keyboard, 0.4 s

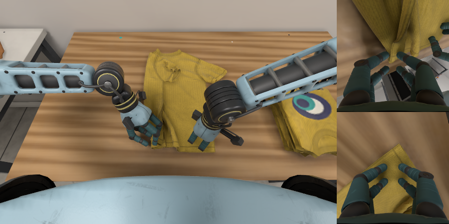R 112 476 158, 0 100 0, -61 0 -79, 22, tips 18 -19 131, 19 19 131, -19 20 131, -19 -19 131. L -55 456 148, 38 84 -38, 90 -42 -5, 14, tips 18 15 131, 19 -15 131, -19 -16 131, -19 16 131. Base. Head 0 62. Camera 493, 0 88 47, 100 0 0

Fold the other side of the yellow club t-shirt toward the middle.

L> d4 f1 x13 thumb 0 -6 0 index 0 6 0 middle 0 6 0 ring 0 -7 0
